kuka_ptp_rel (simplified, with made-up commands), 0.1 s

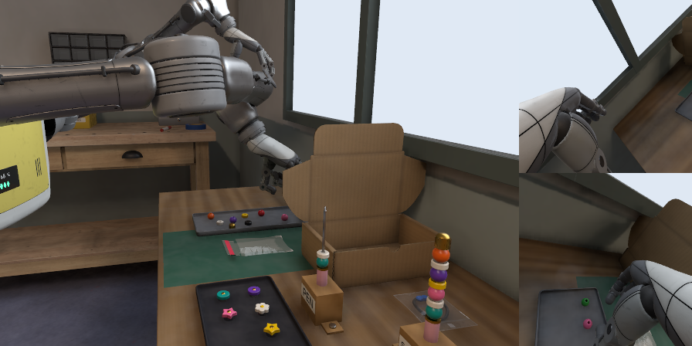R joints 99 12 -78 71 -119 90 -73, 631 168 72, 5 10 -99, 90 -43 0, 19, tips 16 26 122, 17 75 123, 6 47 80, -11 43 71. L joints 61 100 -26 115 94 -84 38, 548 461 337, 0 0 -100, -100 0 0, 104, tips 9 10 133, 25 -112 135, 6 -113 135, -11 -113 131. Torso joints 577. Camera 559 -678 323, 2 97 -23, 100 -2 0

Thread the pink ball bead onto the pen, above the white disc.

R: PTP_REL {A1 -0.61, A2 -0.42, A3 -0.53, A4 -0.27, A5 -0.50, A6 -0.54, A7 0.37}
R: GRIP(18.5)
